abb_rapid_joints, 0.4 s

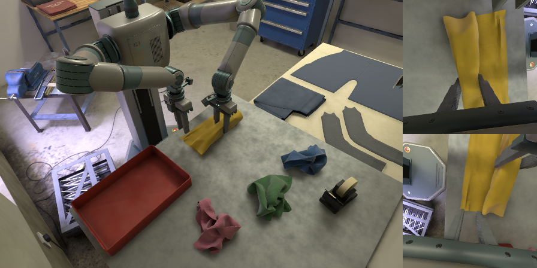R joints 117 29 -121 128 -86 63 3, 486 -121 79, 9 0 -100, 100 -2 9, 31. L joints 111 13 -123 100 -72 60 -16, 576 25 38, -1 -1 -100, -100 2 1, 43. Torso joints 659. Base. Camera 1134 -585 887, -51 45 -73, 70 71 -5
T_ROB_R: MoveAbsJ [117.2,29.1,-120.9,127.6,-86.2,62.9,3.5], vmax, fine, tool0;
T_ROB_R: g_MoveTo 31.0;
T_ROB_L: MoveAbsJ [110.6,13.0,-123.0,99.7,-71.6,60.0,-15.6], vmax, fine, tool0;
T_ROB_L: g_MoveTo 42.5;
Set_torso [659.0];
Set_base [0.0,0.0,0.0];

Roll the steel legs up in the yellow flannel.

T_ROB_L: MoveAbsJ [111.0,13.0,-123.2,100.3,-72.2,59.5,-14.9], vmax, fine, tool0;
T_ROB_L: g_MoveTo 32.7;
Set_base [0.2,0.0,0.0];
